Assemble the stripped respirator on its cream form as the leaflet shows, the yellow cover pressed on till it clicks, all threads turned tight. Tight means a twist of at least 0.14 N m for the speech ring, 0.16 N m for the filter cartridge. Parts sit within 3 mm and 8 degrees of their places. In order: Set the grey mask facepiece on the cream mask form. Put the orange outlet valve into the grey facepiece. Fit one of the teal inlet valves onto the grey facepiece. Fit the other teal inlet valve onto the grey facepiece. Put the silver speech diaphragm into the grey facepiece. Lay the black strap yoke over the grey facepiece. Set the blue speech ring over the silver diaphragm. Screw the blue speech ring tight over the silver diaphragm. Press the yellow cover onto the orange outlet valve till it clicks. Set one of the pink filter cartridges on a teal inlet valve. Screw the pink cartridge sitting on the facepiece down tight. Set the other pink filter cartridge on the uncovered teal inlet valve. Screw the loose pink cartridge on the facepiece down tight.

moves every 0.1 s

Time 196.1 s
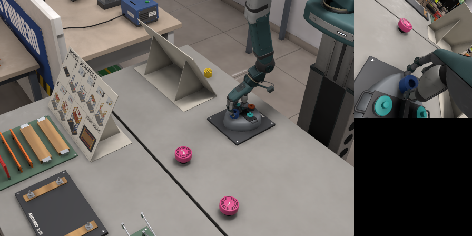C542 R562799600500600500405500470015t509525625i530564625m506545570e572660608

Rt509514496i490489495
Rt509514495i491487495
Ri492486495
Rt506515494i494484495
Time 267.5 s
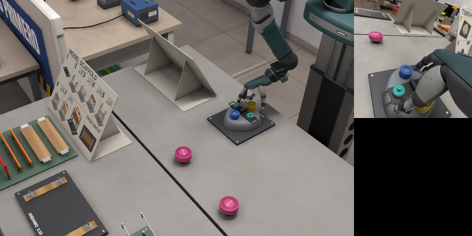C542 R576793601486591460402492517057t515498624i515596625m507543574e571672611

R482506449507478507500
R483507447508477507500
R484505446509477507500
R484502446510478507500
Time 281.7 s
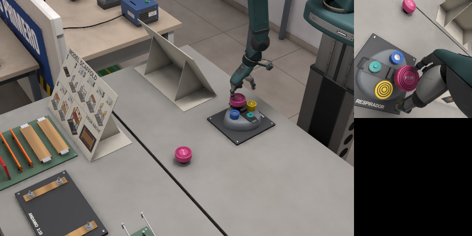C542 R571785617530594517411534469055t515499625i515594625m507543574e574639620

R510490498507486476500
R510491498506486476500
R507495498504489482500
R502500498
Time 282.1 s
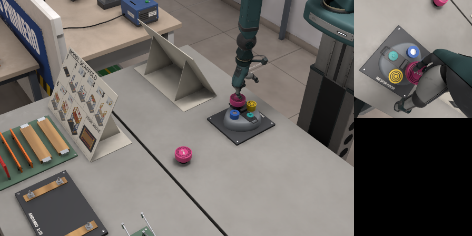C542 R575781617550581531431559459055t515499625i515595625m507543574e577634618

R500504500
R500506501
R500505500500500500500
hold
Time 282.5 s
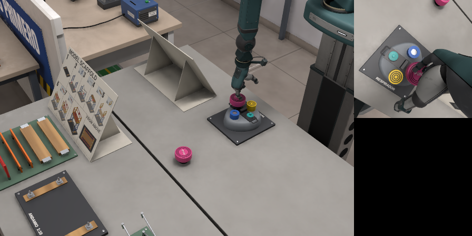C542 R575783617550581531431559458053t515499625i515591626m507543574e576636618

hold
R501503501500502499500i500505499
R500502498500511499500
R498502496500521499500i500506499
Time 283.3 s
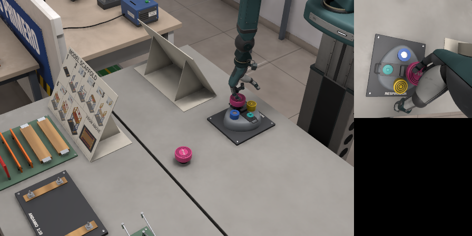C542 R573783611560580496420560506052t515499625i515590626m507543574e576636618

R488502492500553500500i500511498
R486503494500554499500i500512498
R485503497500554499500
R486503499500554500500i500513498
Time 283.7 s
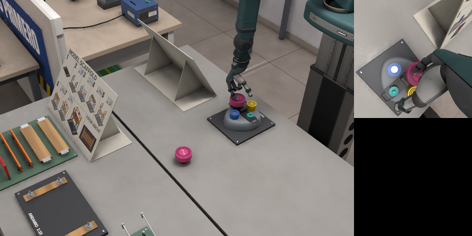C542 R566783608538580453449560562053t515499625i515591626m507543574e576636619

R486503502500554500500i501513497
R486503505500554500500i501514497
R487503507500553500500
R489503509500553500500i501514497
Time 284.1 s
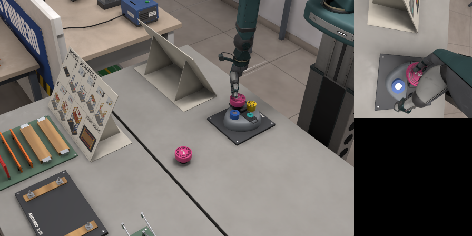C542 R560783609498580440502560580054t515499625i514593626m507543574e575636620

R491504512500554500500i502514497
R493504513500554500500
R496504514500553500500
R498504514500549500500i503514497
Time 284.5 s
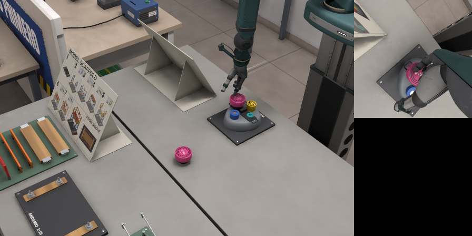C542 R556783616452580464564560548054t515499625i514594625m507543574e575636620

R499504509500531501500
R499504504500511501500i504513497
Ri504513497
R499504501i505513497
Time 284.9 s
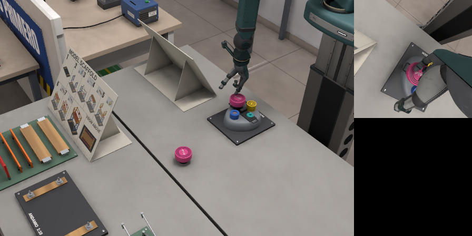C542 R556783618447581474572559535055t515499625i514595625m507543574e575636620

hold
Ri505511498
hold
hold
R498500501i504509499
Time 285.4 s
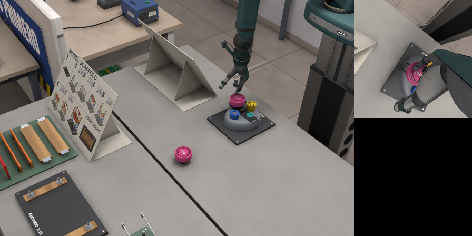C542 R556783618447581474573559535056t515499625i515597625m507543574e575636620

R498496500500497502500
R500496495500477502500i502506499
R501498489500455501500i500499500
R502499486500444501500i497492502
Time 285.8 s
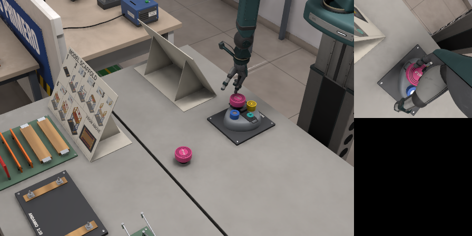C542 R556781615459580457556560558059t515499625i519604624m507543574e576635620

R505500485500442501500i497491502
R508500486500441500500
R511500489500441500500i499496500
R513500492500442500500
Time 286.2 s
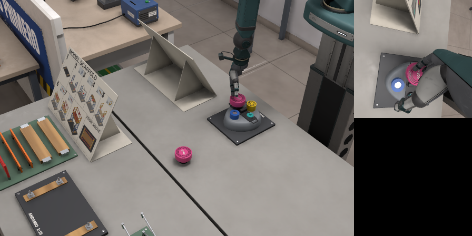C542 R560781609501580440499560580055t515499625i516596626m507543574e576635619

R515500494500442500500
R516500498500441500500
R516500502500441500500
R515500505500442500500
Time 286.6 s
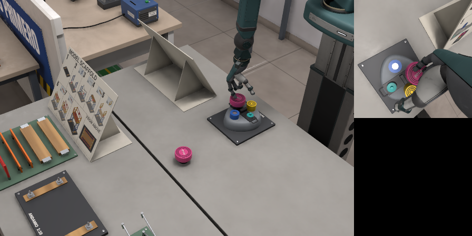C542 R570781608551580469432560542054t515499625i515594625m507543574e576635618

R513500508500442500500
R511500511500442500500
R509500513500443500500
R505500515500443500500
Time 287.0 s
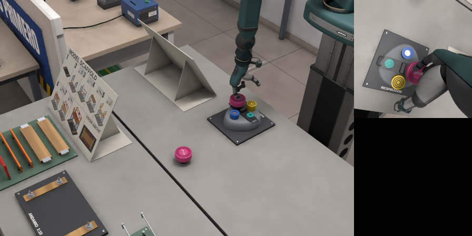C542 R575781615557580520424560474054t515499625i515594625m507543574e577634618

R502500516500442500500
R499500515500443500500
R496500515500443500500
R492500514500443500500
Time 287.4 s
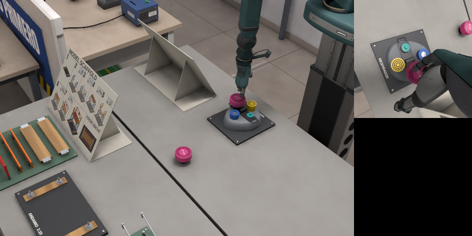C542 R573781623521580556471560425054t515499625i515594625m507543574e577634618

R490500512500443499500
R488500508500443499500
R486500506500444500500
R485500503500444500500
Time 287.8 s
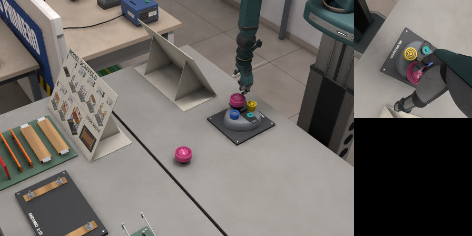C542 R566781627471580553539560430054t515499625i515594625m507543574e576634620

R485500500500443500500
R485501496500443500500
R486503493500446500500
R492506495500465500500
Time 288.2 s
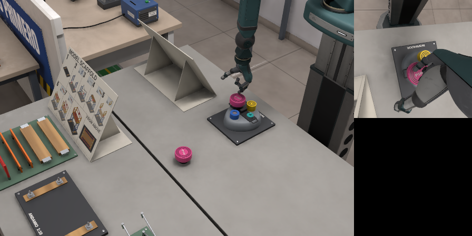C542 R558782624441580513578560483054t515499625i515594625m507543574e576635620

R497507498500487500500
R499504500
Ri500503500
hold
Ri500505500
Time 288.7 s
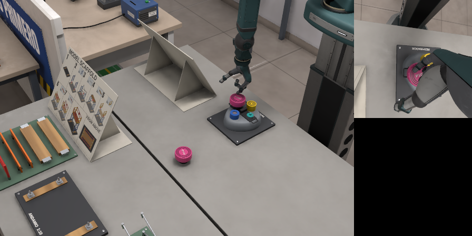C542 R558783623441581506580559493053t515499625i515591626m507543574e575636620

R499502500500502501500
R501502502500511501500i500506499
R504502504500522501500i500507499
R507502504500528501500
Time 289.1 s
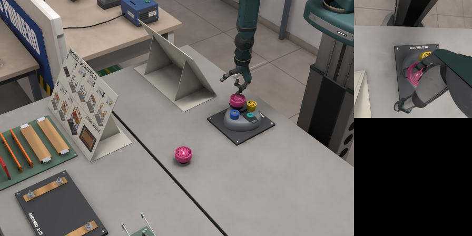C542 R559783624442580515578560480052t515499625i515590626m507543574e575636620

R508502503500531501500i501509498
R510502502500541501500i501510498
R513503502500552501500i500511498
R515502499500556500500i499511498
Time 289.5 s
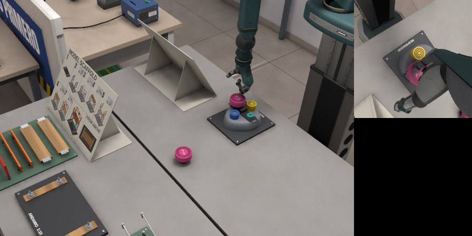C542 R564783627461580546552560439053t515499625i516590626m507543574e575636620

R515502496500557500500i499512498
R513503493500558501500i499512497
R511503490500559501500i499512497
R508503487500558500500i498513497
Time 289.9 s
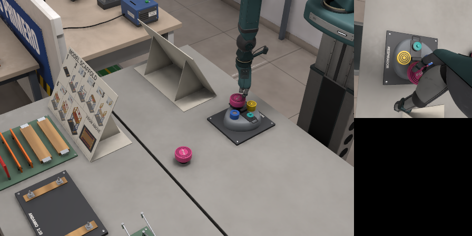C542 R572783624510580559488560421053t515499625i516592625m507543574e576636619

R505503486500558500500
R502503485500558501500i497513497
R498503484500559501500i497514497
R494503485500559500500
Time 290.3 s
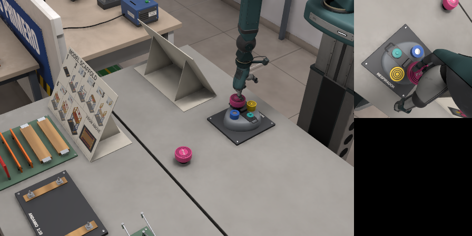C542 R575783617551580531432560458054t515499625i516592625m507543574e576636618

R492503487500560500500i496514497
R489504489500560500500i496514497
R488504491500560499500
R487504494500560499500
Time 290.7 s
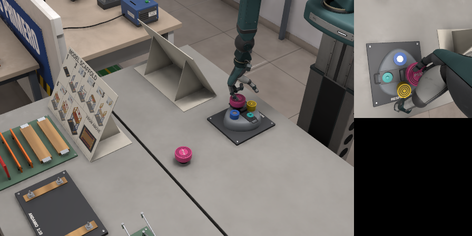C542 R572783610558581487421559518054t515499625i515594626m507543574e576636618

R486504497500560499500i497513496
R486504500500560498500
R486504503500560498500
R487505506500560499500i499512497
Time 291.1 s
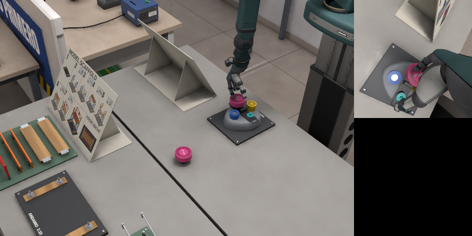C542 R563783608519580443472560575055t515499625i513595625m507543574e575636619

R488505509500560499500
R491504512500560499500i501512497
R493504514500560499500
R497505515500560499500i502512497
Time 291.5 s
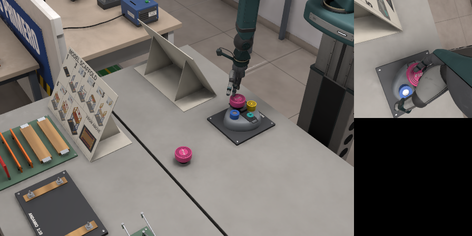C542 R556783613468580449542560568054t515499625i513593625m507543574e575637620

R500504515500557500500
R502503511500537500500i502515497
R502503505500515500500
Ri502516497
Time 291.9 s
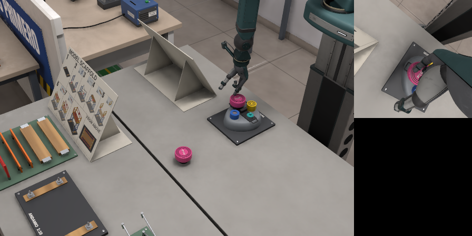C542 R555784618446580472571560537054t515499625i514592626m507543574e575637620

hold
Rt500502500i502509498
R501500501t500506501i501498500
R501496501500498500500t500518500i501485500m500500497
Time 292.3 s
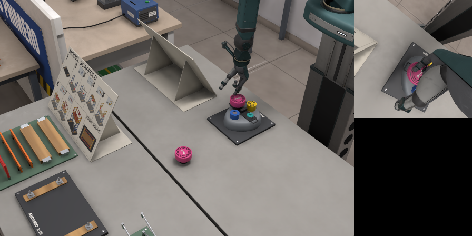C542 R555783618446580473571560536050t515503625i515593626m507543574e575637620

R500493495500479500500t501529499i502470499
R500494488500456500500t501524498i502475498m500500497
R502497485500446500500t499486499i499514499m500500503
R504499485500444500500t499477500
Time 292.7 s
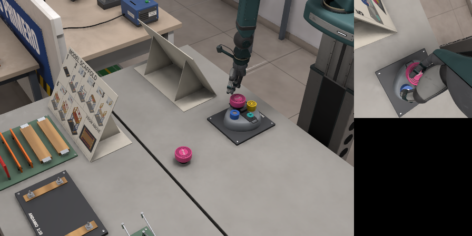C542 R557781612474580446535560572029t515517625i516578626m507543573e576634620

R507500487500443500500t499478500
R511500489500443500500
R513500492500444501500i500502500
R514500494500443501500
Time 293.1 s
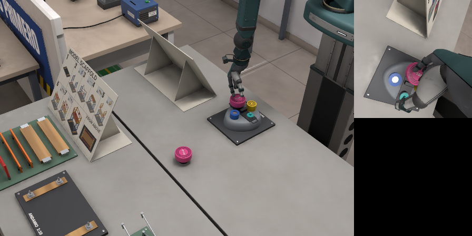C542 R564781607524580445468560573051t515502624i515592625m507543574e576634619

R515500497500443500500
R516500500500443500500
R515500504500443500500
R513501507500445501500
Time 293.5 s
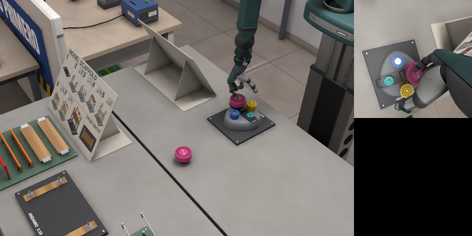C542 R571781609555580477426560531052t515501624i515592626m507543574e577634618

R505503507500457508500
R498506506499471517500
R495507506499477522500
R495508505501479523500
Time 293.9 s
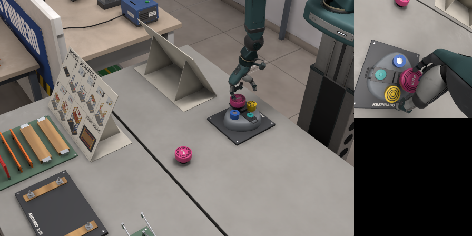C542 R570784613537593506409537484052t515501624i515592626m507543574e576636618

R495508505503479523500
R495509505504480524500
R495509505506481524500
R496510505507482524500
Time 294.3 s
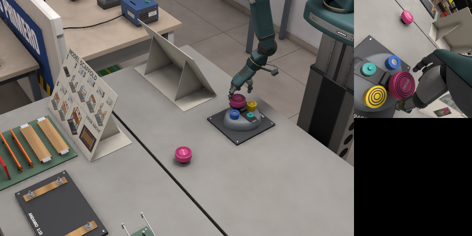C542 R566788616499598519410507457052t515501624i515592626m507543575e572646618

R498511503505489516500
R499512501502496506500
R500511500
R500509500
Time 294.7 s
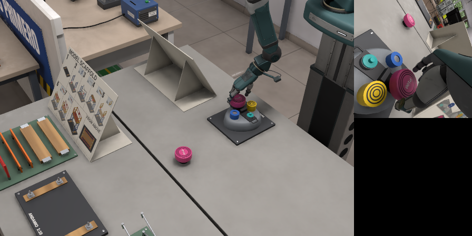C542 R565793617488597522413500451052t515501624i515592626m507543575e570656618

R500507500
hold
R501501500
hold
hold
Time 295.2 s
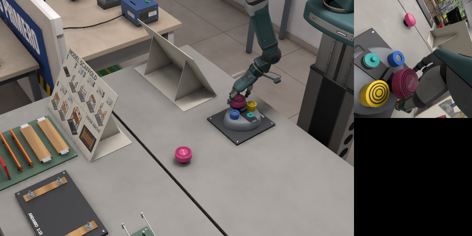C542 R566794617488597522413500451052t515501624i515592626m507543575e570658618

hold
Rt500505500i500496500
hold
Rt500505500i500496500
Rt500505500i500496500
Rt500504500i500496500
Rt500504500i500496500
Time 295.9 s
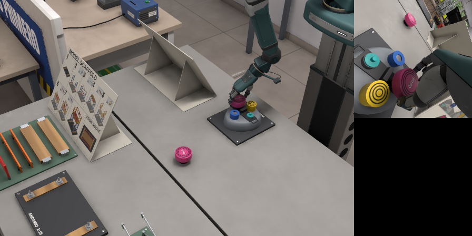C542 R566794617488597522413500451042t515508624i515586625m507543574e570658618

Rt500502500i500498500
Rt501507500i501493500m500500498
Rt501513500i501487500m500500497
Rt501515499i501486499m500500497
Rt501515499i501485499m500500497
Rt501515499m500500497
Rm500500497
Rm500500497
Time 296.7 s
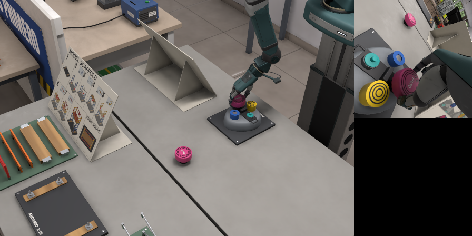C542 R566794617488597522413500451040t515509625i515585626m507543569e570658618

hold
R499500500498503499500m500500497
R499500501495507498500
R498500502493511497500m500500497
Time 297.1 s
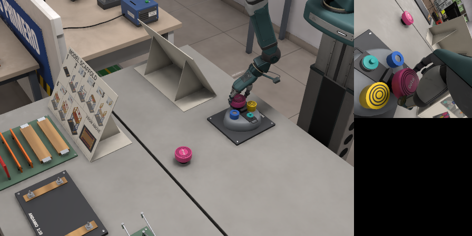C542 R566794616490598519411500455040t514509625i516585626m507543566e570657618

R498500502492513496500
R498500502491513497500
R498500503491513498500t505515499m500501499
R498500503491514498500
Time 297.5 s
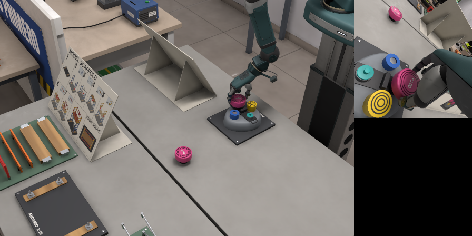C542 R565794617498600507404500473040t512509624i516584626m507544564e570656620

R498500503491514498500
R499500503491513498500
R499500503491513499500t507516499i499487499m500501499
R499500503491514500500
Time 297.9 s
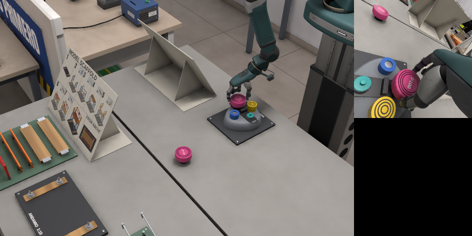C542 R566794617500600493400500496041t511508624i516583626m507545563e569657622

R499500503491514500500t509517499
R499501503491514500500
R499501503491513501500t511517499i500488499
R499501503493511502500
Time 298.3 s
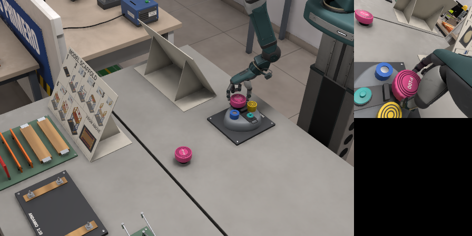C542 R566794617498598481401500512041t508508624i515583625m507545562e569659623

R499501503496506501500t515517499
hold
hold
R500500500500500500500
hold
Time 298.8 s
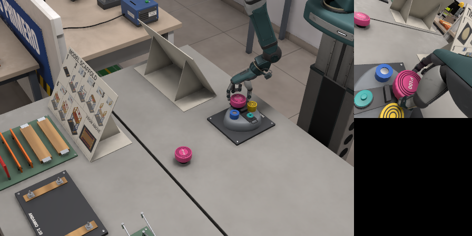C542 R566794616496597478401500516041t514508624i515583625m507545562e569660623

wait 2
R499500502t506511500i500492500
R499500503500501500500t501502500i500498500
R498500504500502500500t500498500i500502500
Rt500497500i500504500
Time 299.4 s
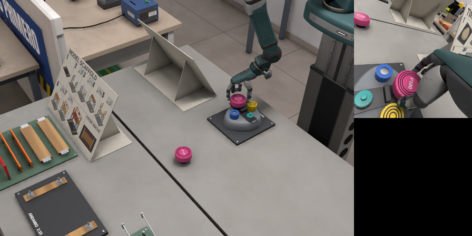C542 R565794617496597478401500517044t514506624i515584625m507545562e569660624

Rt501495500i500507500m500500501
Rt501491500i500510500m500499505
Rt501491500m500498507
Rt501496500m500498507
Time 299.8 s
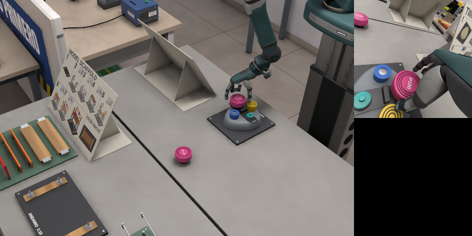C542 R565794617496597478402500518057t515498624i515594626m507544567e569660624

Rm500500506
Rt500502500m500500505
R500497499
R499487496501498500500
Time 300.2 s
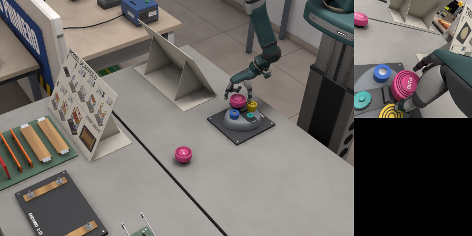C542 R565794617496597478402500518057t515498624i515595625m507543573e569659624

R495480491502495501500
R487481481503490502500
R481488472505486502500
R476497466506484503500
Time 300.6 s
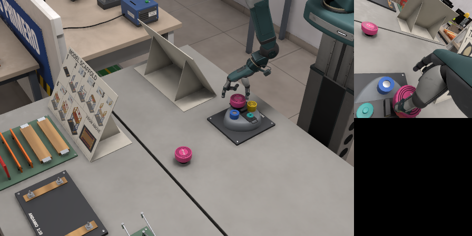C542 R560786610496598482400497504056t515498624i515595625m507543574e571650618

R473503465506483504500
R473506467507484504500
R474506469507484505500
R475505471508484505500
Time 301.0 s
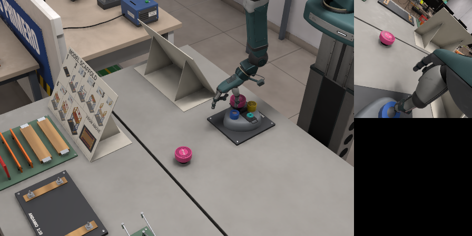C542 R549788597494599490402493481056t515498624i515595625m507543574e574651609

R475504472508484505500
R475504471508484505500
R475504471508484506500
R475505470509485506500
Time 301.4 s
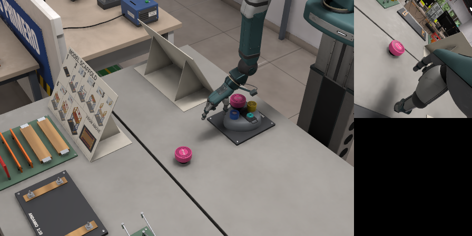C542 R537791584486599503412489454056t515498624i515595625m507543574e575654602

R475506469509485505500
R476508469509485505500
R477509470509485506500
R477508471509485507500
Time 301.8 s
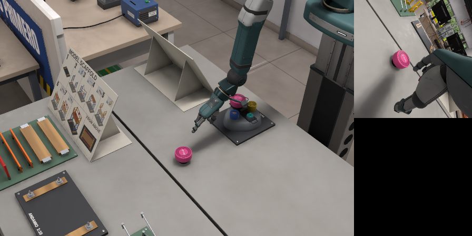C542 R527794573478597511424490436056t515498624i515595625m507543574e577660597

R477505470509485507500
R477502470509486506500
R478501471509486506500
R479501472509486506500
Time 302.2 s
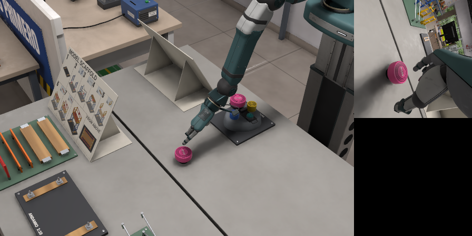C542 R514796559464591519444495417056t515498624i515595625m507543574e578667592

R481505474508487506500
R487512482506491504500
R494516490503495503500
R498510495
